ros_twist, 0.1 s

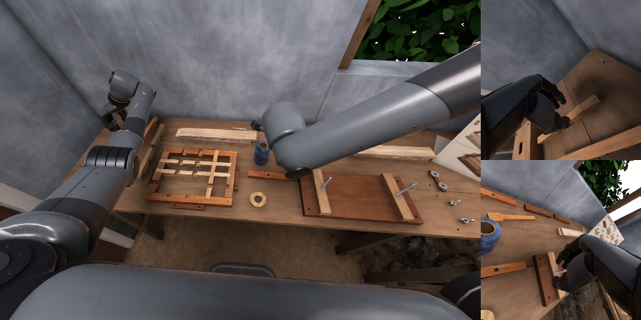R 423 -153 162, -15 -13 -98, 65 -76 1, 26, tips 17 26 123, 25 68 124, 6 68 125, -13 40 67. L 625 541 68, -19 0 -98, 3 -100 -1, 27, tips 16 -25 124, 25 -68 125, 6 -69 125, -13 -40 67. Base. Head 4 54. Camera 123 5 582, 59 4 -81, 7 -100 0

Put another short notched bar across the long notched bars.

right_twist: {linear: {x: 0.000, y: 0.000, z: 0.000}, angular: {x: 0.00, y: 0.00, z: 0.00}}
right_gripper: {position: 0.026}
right_thumb: {thumb_x: 0.000, thumb_y: 0.000, thumb_z: 0.000}
right_index: {index_x: 0.000, index_y: 0.000, index_z: 0.000}
right_middle: {middle_x: 0.000, middle_y: 0.000, middle_z: 0.000}
right_ring: {ring_x: 0.000, ring_y: 0.000, ring_z: 0.000}
left_twist: {linear: {x: 0.000, y: 0.000, z: -0.091}, angular: {x: 0.00, y: -0.09, z: -0.08}}
left_gripper: {position: 0.027}
left_thumb: {thumb_x: 0.000, thumb_y: 0.000, thumb_z: 0.000}
left_index: {index_x: 0.000, index_y: 0.000, index_z: 0.000}
left_middle: {middle_x: 0.000, middle_y: 0.000, middle_z: 0.000}
left_ring: {ring_x: 0.000, ring_y: 0.000, ring_z: 0.000}
cmd_vel: {linear: {x: 0.000, y: 0.000}, angular: {z: 0.00}}
head: {pan: 0.00, tilt: 0.00}
